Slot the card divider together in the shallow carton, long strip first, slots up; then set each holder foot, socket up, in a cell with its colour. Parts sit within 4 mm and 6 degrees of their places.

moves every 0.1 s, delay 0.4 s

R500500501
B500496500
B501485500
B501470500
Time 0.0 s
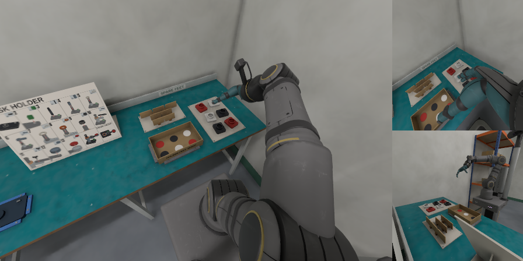C552 R518589351423562515547539579080t513490603i518589604m503590605e521552246

B502455500
B502444500
B503437500
B503435500
B503438500
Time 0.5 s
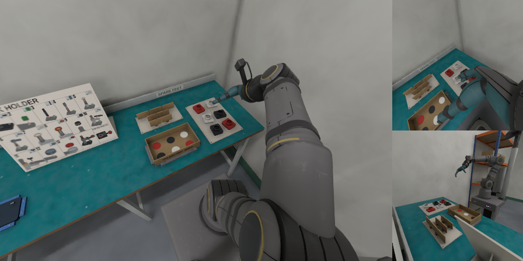C552 R519589351423562515547539579080t513490603i518589604m503590605e520552245

B502444500
B501455500
B501469500
B501485500
hold
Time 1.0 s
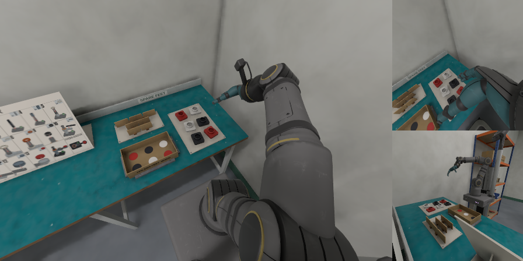C552 R518589350423562515547539579080t513490603i518589604m503590605e518553244

hold
hold
hold
R490503505501496499500t500501501i500499501m500498500
R478507509503492498500t500507501i500493501m500493500
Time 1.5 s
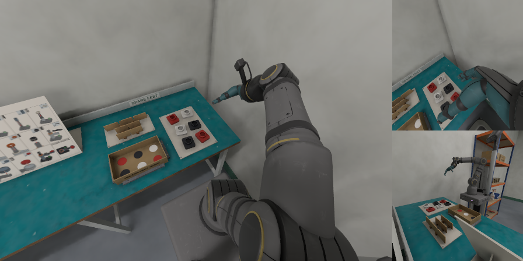C552 R518589351423562515547539579080t513490603i518589604m503590605e521552246

R462513515505487497500t500511501i500488501m500488500
R451517519507484497500t500515501i500490500m500488500
R444519522507482497500t500513500i500494499m500488500
R441520523508481497500t500512500i500493499m500488500
R440521523508480496500t500512500i500490500m500488500
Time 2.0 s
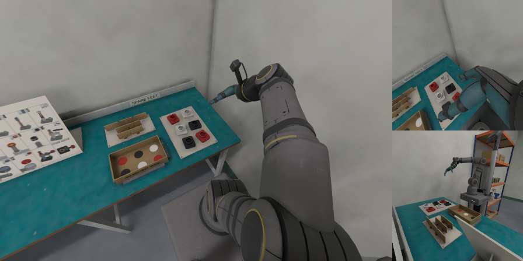C552 R514590352423562512543537583078t513494604i518583606m503585605e522552247

R439522523508481496500t500513500i500489500m500488500
R439522523508481496500t500511500i500488500m500488500
R440522523507482497500t500510500i500488500m500490500
R440522523507482497500t500503500i500494500m500495500
R440523523507483497500t500504500i500494500m500497500
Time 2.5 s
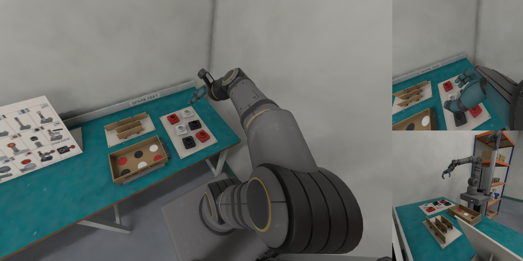C552 R490599360425566498520526595042t513513605i518569606m503566605e525549257

R440523522507483497500t500506498i500495498m500497499
R440524522507484498500t500501500i500497500m500499500
R440524522507484498500t500501500
R441525522507485498500t500498500
R441525522507485497500t500499500
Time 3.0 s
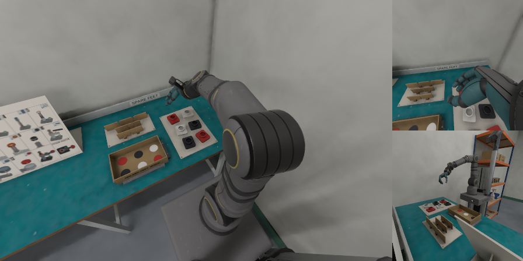C552 R465608369431571486495515599019t513523605i518556606m503555605e519547276

R442525522506486498500
R442526522506487498500
R442528521505488498500
R443529521505489498500
R443531520504490499500
